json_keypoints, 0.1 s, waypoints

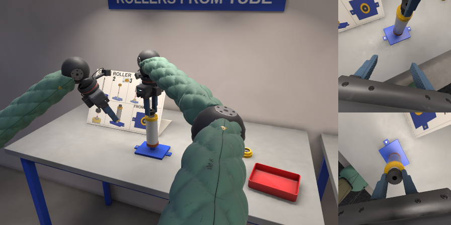R 933 266 197, 0 0 -100, 99 -16 0, 33. L 785 352 226, 41 -23 -88, -48 -88 0, 78. Base. Camera 128 -257 633, 80 43 -42, 48 -88 -1
{"right": {"points": [932.8, 265.5, 317.2, 906.8, 270.1, 197.2, 958.7, 261.5, 197.1]}, "left": {"points": [735.6, 379.5, 332.0, 761.5, 309.3, 226.1, 808.5, 395.3, 225.9]}, "base": [0.0, 0.0, 0.000]}

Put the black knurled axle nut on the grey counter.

{"right": {"points": [933.0, 265.9, 318.7, 910.3, 258.8, 198.7, 955.0, 273.3, 198.6]}, "left": {"points": [735.3, 379.5, 332.1, 761.3, 309.1, 226.4, 808.2, 395.1, 226.1]}, "base": [-0.6, -0.4, 0.000]}
